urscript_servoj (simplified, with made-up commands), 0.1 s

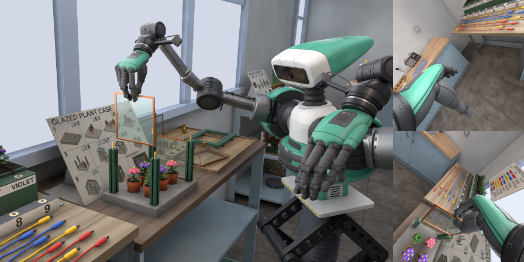R joints 106 9 -40 52 70 -95 -13, 622 -34 361, 4 3 -100, 63 78 5, 0, tips 15 39 124, 24 53 125, 6 53 125, -10 43 56, -22 42 51. L joints 78 130 -37 123 105 -80 28, 300 484 301, 0 1 -100, -91 -42 0, 96, tips 15 12 123, 21 -106 124, 4 -106 125, -13 -107 122, -28 -104 102. Torso joints 220. Base. Camera 648 1028 550, -20 -94 -26, -98 19 5
right: servoj([1.8535, 0.1602, -0.7024, 0.9131, 1.2178, -1.6531, -0.2220])
right: rq_move(255)
right: set_thumb([0.015, 0.039, 0.124])
right: set_index([0.024, 0.053, 0.125])
right: set_middle([0.006, 0.053, 0.125])
right: set_ring([-0.010, 0.043, 0.056])
right: set_little([-0.022, 0.042, 0.051])
left: servoj([1.3690, 2.2665, -0.6468, 2.1402, 1.8270, -1.3885, 0.4915])
left: rq_move(0)
left: set_thumb([0.015, 0.012, 0.123])
left: set_index([0.021, -0.106, 0.124])
left: set_middle([0.004, -0.106, 0.125])
left: set_ring([-0.013, -0.107, 0.122])
left: set_little([-0.028, -0.104, 0.102])
set_torso([0.220])
set_base([0.000, 0.000, 0.0000])

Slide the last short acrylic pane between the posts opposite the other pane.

right: servoj([1.8175, 0.1773, -0.7010, 0.9612, 1.2144, -1.6465, -0.2070])
right: set_thumb([0.018, 0.058, 0.116])
right: set_index([0.021, 0.044, 0.121])
right: set_middle([0.005, 0.044, 0.121])
right: set_little([-0.021, 0.041, 0.051])
left: servoj([1.3713, 2.2680, -0.6486, 2.1402, 1.8278, -1.3882, 0.4897])
set_base([0.000, 0.000, 0.0001])
